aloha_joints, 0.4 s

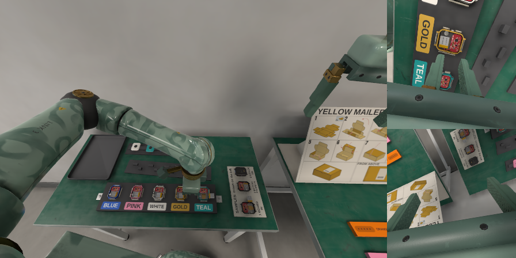R joints 129 48 -95 111 -107 124 -159, 410 -211 399, 0 0 -100, 0 100 0, 110. L joints 84 22 -108 114 102 -98 49, 343 82 61, -3 12 -99, 98 22 -1, 25. Torso joints 329. Base. Camera 147 18 584, 66 15 -74, 22 -98 0
[1.469, 0.387, -1.878, 1.995, 1.775, -1.712, 0.855, 0.22, 2.246, 0.836, -1.655, 1.933, -1.867, 2.167, -2.778, 1.00, 0.329, 0.000, 0.000, 0.000]

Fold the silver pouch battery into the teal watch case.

[1.519, -0.224, -2.037, 1.350, 2.305, -2.034, 0.926, 0.22, 2.246, 0.836, -1.654, 1.933, -1.867, 2.167, -2.777, 1.00, 0.329, 0.000, 0.000, 0.000]
